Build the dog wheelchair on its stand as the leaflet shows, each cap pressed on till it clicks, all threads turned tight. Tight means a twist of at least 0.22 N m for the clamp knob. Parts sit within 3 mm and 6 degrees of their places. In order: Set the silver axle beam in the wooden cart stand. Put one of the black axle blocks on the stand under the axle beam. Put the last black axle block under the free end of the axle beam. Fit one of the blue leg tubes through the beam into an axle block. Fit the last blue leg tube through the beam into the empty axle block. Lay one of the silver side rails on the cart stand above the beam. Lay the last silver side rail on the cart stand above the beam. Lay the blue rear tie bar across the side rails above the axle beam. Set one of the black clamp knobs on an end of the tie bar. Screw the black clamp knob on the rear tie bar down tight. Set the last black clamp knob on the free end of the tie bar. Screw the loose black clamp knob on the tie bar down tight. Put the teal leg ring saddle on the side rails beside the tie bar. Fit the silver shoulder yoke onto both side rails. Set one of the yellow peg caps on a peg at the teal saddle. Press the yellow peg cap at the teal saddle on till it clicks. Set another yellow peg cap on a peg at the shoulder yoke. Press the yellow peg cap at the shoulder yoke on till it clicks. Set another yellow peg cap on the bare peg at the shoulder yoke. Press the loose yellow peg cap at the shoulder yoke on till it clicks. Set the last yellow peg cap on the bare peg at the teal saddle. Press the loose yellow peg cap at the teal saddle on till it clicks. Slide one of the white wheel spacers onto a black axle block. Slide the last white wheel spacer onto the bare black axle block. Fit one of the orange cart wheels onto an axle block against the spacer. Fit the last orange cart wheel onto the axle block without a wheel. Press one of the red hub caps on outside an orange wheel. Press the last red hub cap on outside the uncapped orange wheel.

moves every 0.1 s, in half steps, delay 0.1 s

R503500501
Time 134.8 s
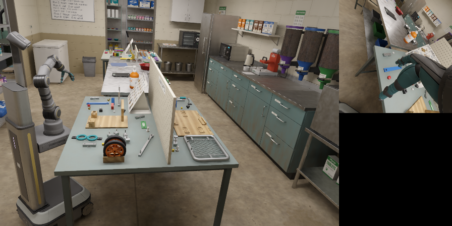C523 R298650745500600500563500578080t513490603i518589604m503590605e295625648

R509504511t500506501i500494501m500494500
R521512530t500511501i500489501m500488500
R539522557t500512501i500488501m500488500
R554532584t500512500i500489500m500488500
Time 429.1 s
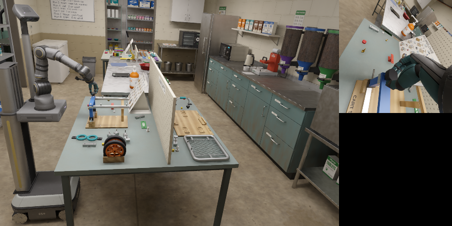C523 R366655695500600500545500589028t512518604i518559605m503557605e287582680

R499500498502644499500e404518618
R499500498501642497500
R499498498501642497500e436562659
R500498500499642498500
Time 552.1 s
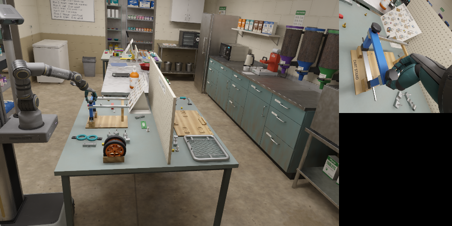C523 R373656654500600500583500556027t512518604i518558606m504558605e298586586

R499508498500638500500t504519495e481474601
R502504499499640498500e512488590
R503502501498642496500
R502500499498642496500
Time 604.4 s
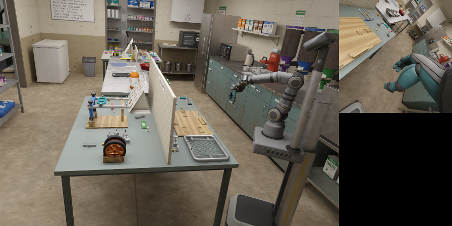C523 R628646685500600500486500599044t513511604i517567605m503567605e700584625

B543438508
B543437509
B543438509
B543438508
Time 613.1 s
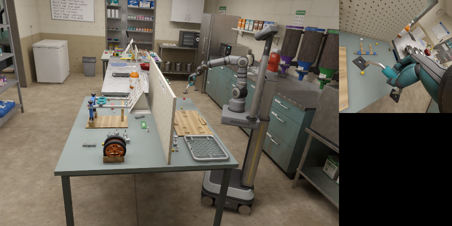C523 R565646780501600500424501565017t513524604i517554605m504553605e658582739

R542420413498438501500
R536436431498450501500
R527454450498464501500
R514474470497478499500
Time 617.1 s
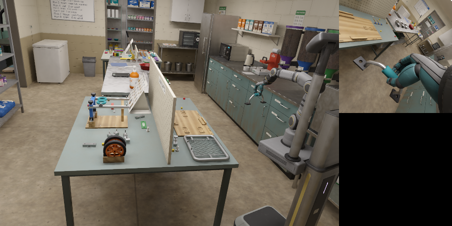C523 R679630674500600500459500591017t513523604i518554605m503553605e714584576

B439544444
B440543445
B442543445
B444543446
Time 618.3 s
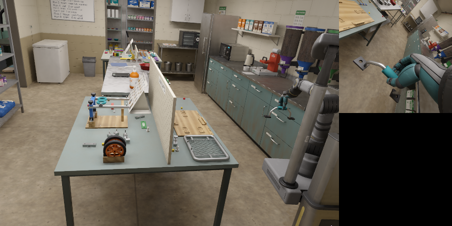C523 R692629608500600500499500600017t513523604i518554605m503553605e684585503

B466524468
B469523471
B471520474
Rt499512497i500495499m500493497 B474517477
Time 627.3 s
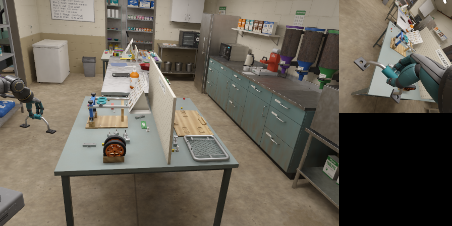C523 R346630522500600500525500597017t513523605i518554605m503553605e312584424

B504508494
B507513490
B510518486
B513522482
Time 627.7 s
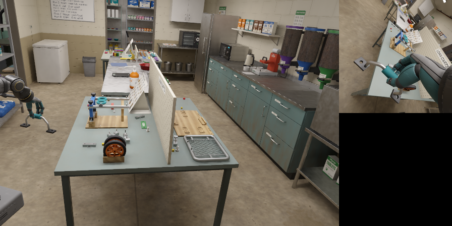C523 R345630524500600500526500596017t513523605i518554605m503553605e310584426

B515526478
B517530475
B519535471
B522539468
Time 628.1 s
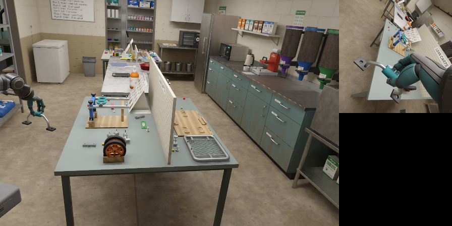C523 R343630531500600500532500595017t513523605i518554605m503553605e302584436

Rt499512497m501493497 B525542465
B527546462
B529549459
B531552457
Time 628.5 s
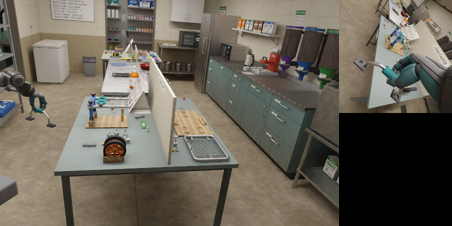C523 R340630543500600500541500591017t513523605i518553605m504553605e289584452

B533555455
B534558452
B535559450
B537561449
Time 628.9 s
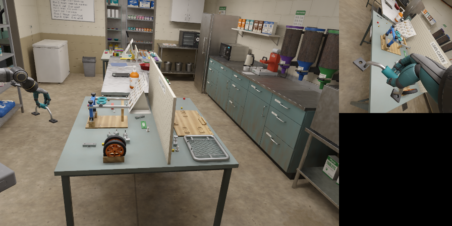C523 R338630561500600500555500584017t513523605i518553605m504553605e273584482

B538563447
B539565446
B540565445
B540566445
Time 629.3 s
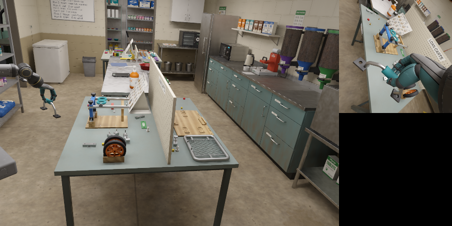C523 R338630580500600500567500574017t513523605i518553605m504553605e262584512

B540566444
B540567444
B540566445
B540566445
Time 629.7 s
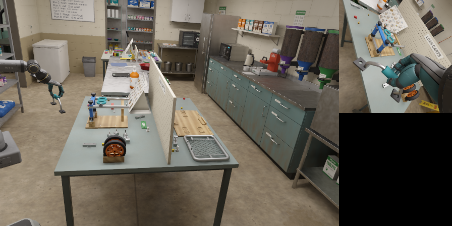C523 R342630599500600500578500563017t513523605i518553605m504553605e256584545

B539565446
B538564447
B537562448
B537560450
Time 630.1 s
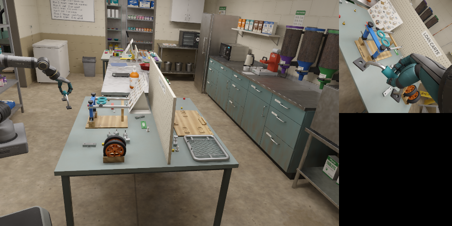C523 R348630615500600500586500551017t513523605i518553605m504553605e255584569

B535557452
B533555454
B531553455
B530550458
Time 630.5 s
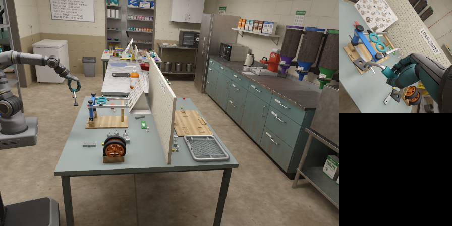C523 R356630630500600500592500539017t513523605i518553605m504553605e258584598

B528547461
B525543464
B523540467
B520536471
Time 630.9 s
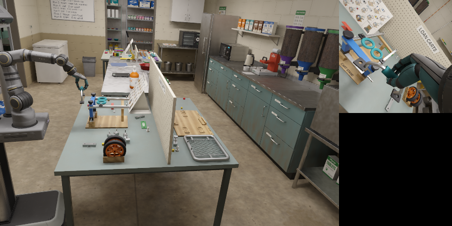C523 R366630643500600500596500526017t513523605i518553605m504553605e264584625

Rt501512497 B518532474
B516527477
B513523481
B510519485
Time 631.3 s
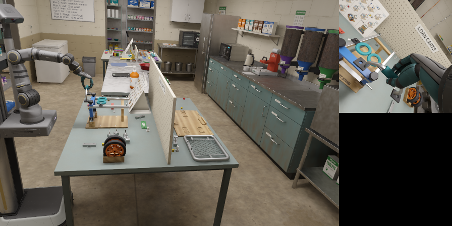C523 R371630649500600500598500520017t513523605i518553605m504553605e268584636

B508514489
B505509492
B503504496
hold
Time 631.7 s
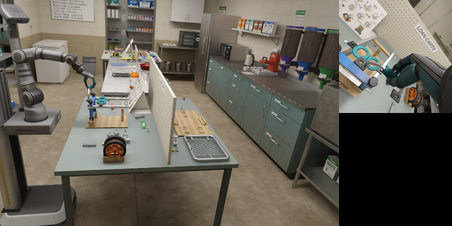C523 R374630652499600500599501516017t513523605i518553605m504553605e271584643

hold
hold
hold
R522502510
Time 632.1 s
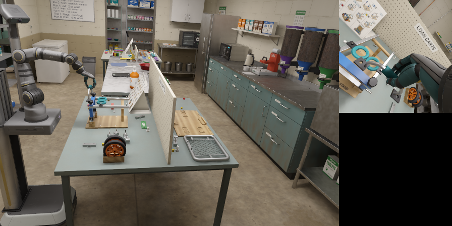C523 R374630652500600500599500516017t513523605i518553605m504553605e271584643

R542504522
R573508539
R595510552
R612512562
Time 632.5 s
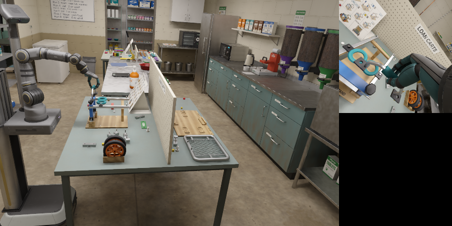C523 R381630656499600500599501516017t513523605i518553605m504553605e276583642

R621512567
R627510571
R628510573
R628512573501500497500
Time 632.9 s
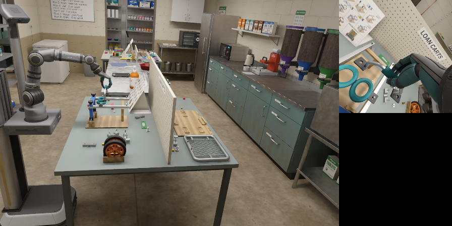C523 R400632667499600500599501516017t513523605i518553605m504553605e299583634

R627514571
R623516568
R616516565
R591520553
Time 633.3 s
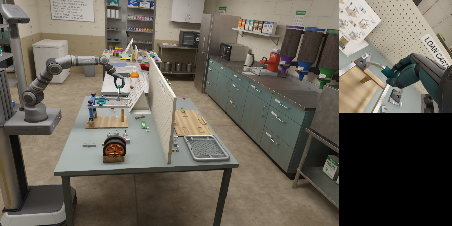C523 R423634680499600500599501516017t513523605i518553605m504553605e329599637

R565522538
R537516521
hold
hold
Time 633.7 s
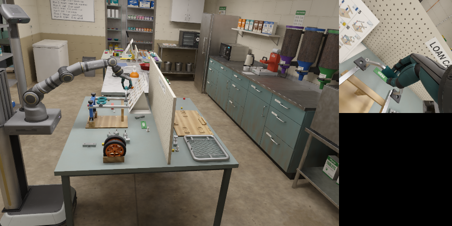C523 R432638685499600500599501516017t513523605i518553605m504553605e338610645

R502498499499500498500
hold
hold
Rt499513496
hold
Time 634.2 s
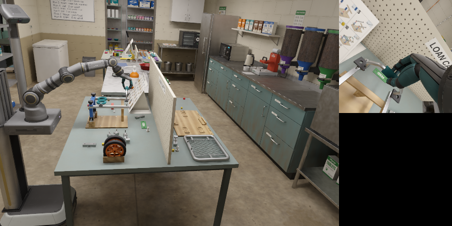C523 R432638685500600500599500516017t513523605i518553605m504553605e338610646

hold
R499502498500498500500
R498506496503498501500
R500510494503496501500
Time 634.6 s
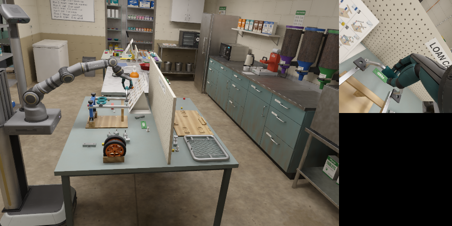C523 R432638685500600500599500516017t513523604i518553605m504553605e338610646

R500510494503496503500
R500512494503496501500
R500512496503498501500
R500514496
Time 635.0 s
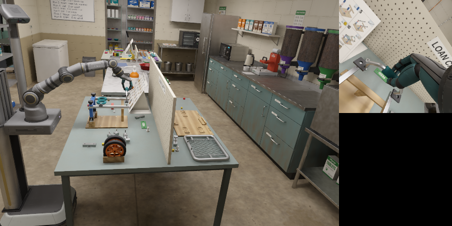C523 R432640684499600501598501519017t513523604i518553605m504553605e337609643

R499514498
R499514498
R501514497
R501514497
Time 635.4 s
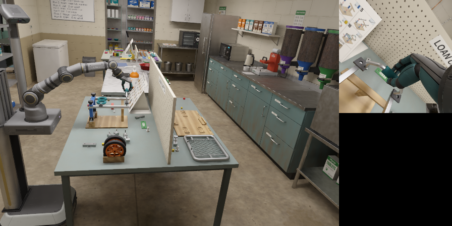C523 R432642684499600502598501519017t513523604i518553605m504553605e337608642

R499514498
R500514500
R499516503
R501516502t501512497
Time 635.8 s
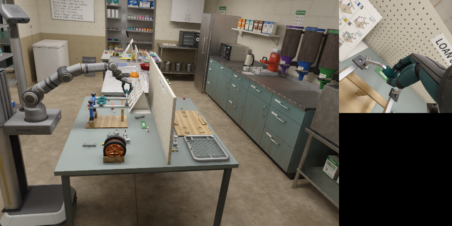C523 R432645684499600502598501519017t512523604i518553605m504553605e337608642

R500498500
hold
hold
hold
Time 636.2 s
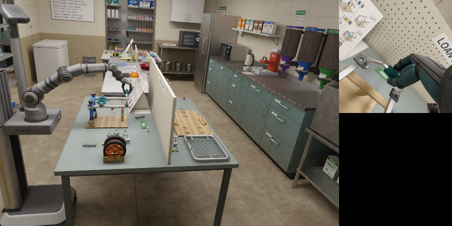C523 R432645684499600502598501519015t513524604i518552605m504552604e337608642

hold
hold
R499500503
hold
R497500503
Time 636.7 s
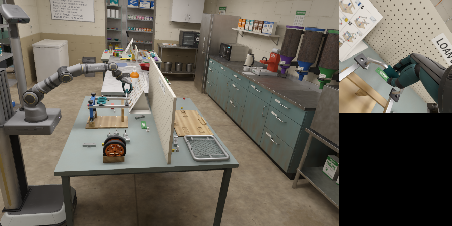C523 R432645684499600502598501519015t513524604i518552605m504552604e337608642

R497500499
R498498496
R500498494
hold
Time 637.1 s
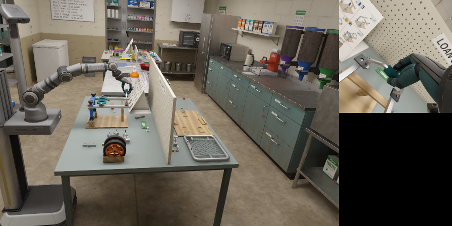C523 R432645684499600502598501519015t513524604i518552605m504552604e337608642

R502500495
R504500498
R504500500
R503498503
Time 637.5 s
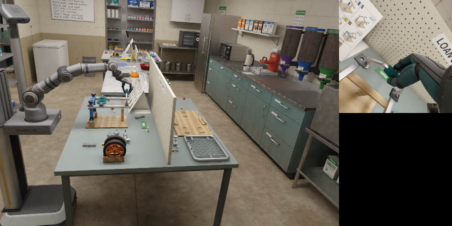C523 R432645684499600502598501519015t513524604i518552605m504552604e337608642

R501498502
R498498501
R496500502
R497498499
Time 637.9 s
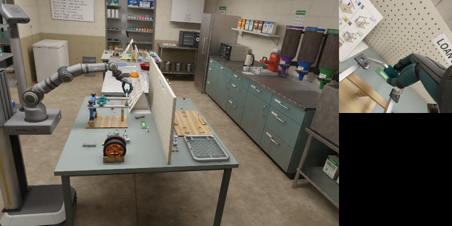C523 R432645685499600502598501519015t513524604i518552605m504552604e337608642

R498498496
hold
hold
hold
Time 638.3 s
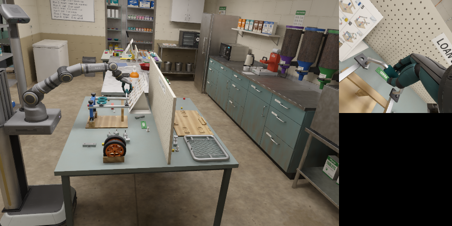C523 R432645684499600502598501519015t513524604i518552605m504552604e337608642

hold
R499500498
R499502498
R499506498
R499510498t502511497i499495499
R501510497
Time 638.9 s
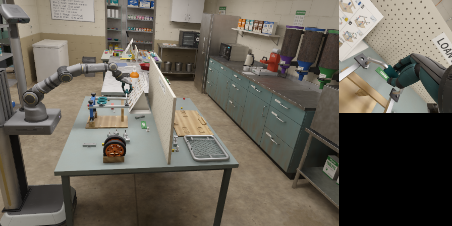C523 R432646684499600502598501519015t513524604i518552605m504552604e337608642

R499508498
Rm500495498
R499500498t499503500i500496499
Rm500497500
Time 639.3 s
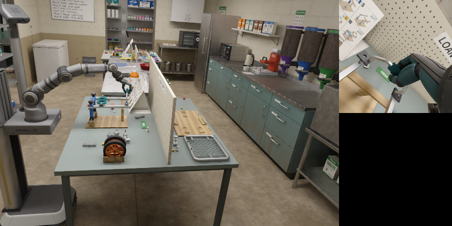C523 R432647684499600502598501519002t515533602i517549604m504546602e337608641

Rt499502500
Rt500504499i500497499m500497500
Rt500505499
R499496498i500497499
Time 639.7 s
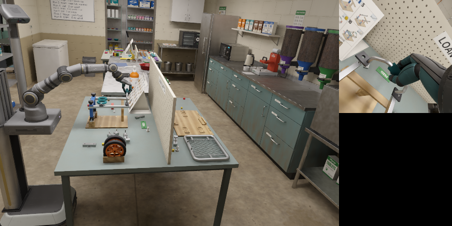C523 R432647684499600502598501519000t513533603i517547604m504544603e337608641

R499488498i500496499
R499478498m500498499
R500472500t500505498
R500470500i500496499
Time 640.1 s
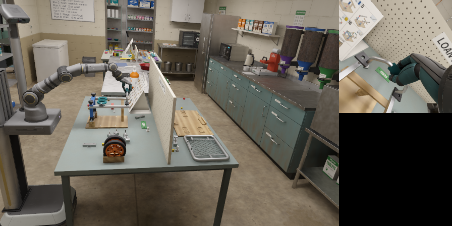C523 R432644684499600502598501519000t513534603i517546604m504543603e337608642

R499470498
R499474498i500495499m500499500
Rt501504499
Ri500495498
